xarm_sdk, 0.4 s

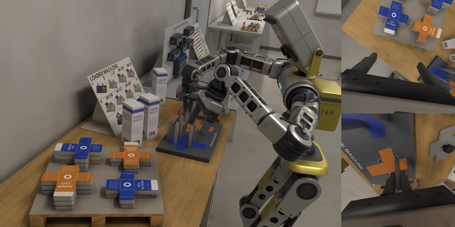R 492 -121 116, -3 -26 -97, 99 -11 0, 15. L 417 382 266, 35 13 -93, 34 -94 0, 110. Base. Camera 358 1423 771, 13 -91 -40, -98 -18 9
right.set_servo_cartesian([492.0, -120.6, 115.8, 180.0, 15.0, 83.6])
right.set_gripper_position(117)
left.set_servo_cartesian([416.6, 382.3, 265.6, -180.0, -22.0, 19.8])
left.set_gripper_position(850)
base.move(0.0, 0.0, 0.0)

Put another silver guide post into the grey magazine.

right.set_servo_cartesian([492.0, -120.6, 110.3, 180.0, 15.0, 83.6])
right.set_gripper_position(2)
base.move(-0.1, 0.0, 0.0)
